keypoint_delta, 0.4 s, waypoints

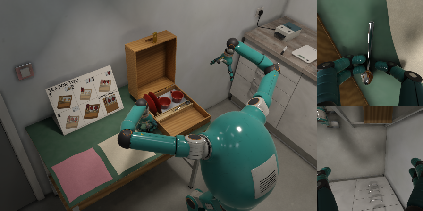R 480 1238 1596, -8 99 9, -60 -12 79, 126, tips 0 -91 135, 12 89 136, -12 90 136. L 7 1439 1234, 18 98 4, -96 19 -20, 18, tips 0 18 130, 12 -17 131, -12 -17 130. Base. Camera 1446, 4 70 71, 100 -5 0

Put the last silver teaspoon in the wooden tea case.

R500500500t500499500i500500500m500500500 L500504500505499500496501499t500500500i500500500m500500500 B500500500
